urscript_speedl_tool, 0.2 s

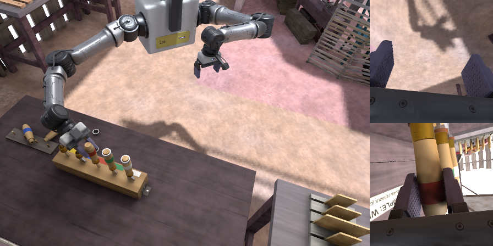R -309 775 455, 70 53 -48, 57 -1 82, 32. L 146 706 862, 0 100 0, -89 0 -45, 94. Base. Camera 983, 5 79 61, 100 -6 0

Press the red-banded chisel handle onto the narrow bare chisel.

speedl(in_tool([0.020, 0.007, 0.006, 0.04, -0.10, -0.06]), a=5) # right
rq_move(128) # right
speedl(in_tool([0.000, 0.000, 0.000, 0.00, 0.00, 0.00]), a=5) # left
rq_move(0) # left
set_base([0.000, 0.000, 0.00])
